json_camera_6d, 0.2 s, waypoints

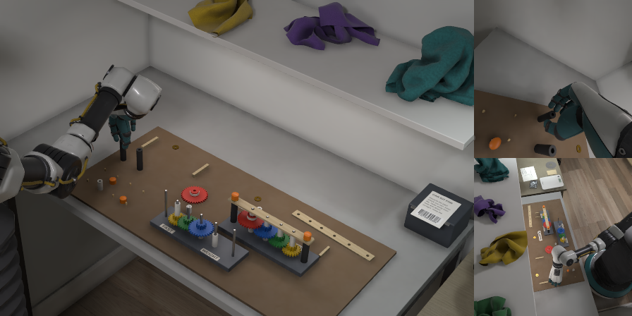R -296 -44 2033, -5 80 60, -51 -54 67, 24, tips 15 29 124, 21 68 125, 4 68 125, -12 67 122, -27 69 109. Base. Camera 1263, 5 -80 -60
{"arm": {"position": [-0.296, -0.044, 2.033], "rotation": [-0.856, 0.274, -0.439, -0.515, -0.536, 0.669], "gripper": 0.024, "thumb": [0.015, 0.029, 0.124], "index": [0.021, 0.068, 0.125], "middle": [0.004, 0.068, 0.125], "ring": [-0.012, 0.067, 0.122], "little": [-0.027, 0.069, 0.109]}, "base": [0.000, 0.000, 0.000]}

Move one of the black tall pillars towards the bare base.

{"arm": {"position": [-0.296, -0.039, 2.037], "rotation": [-0.856, 0.275, -0.438, -0.514, -0.537, 0.669], "gripper": 0.019, "thumb": [0.015, 0.031, 0.123], "index": [0.021, 0.067, 0.125], "middle": [0.004, 0.067, 0.125], "ring": [-0.012, 0.067, 0.122], "little": [-0.027, 0.069, 0.109]}, "base": [0.000, 0.000, 0.000]}
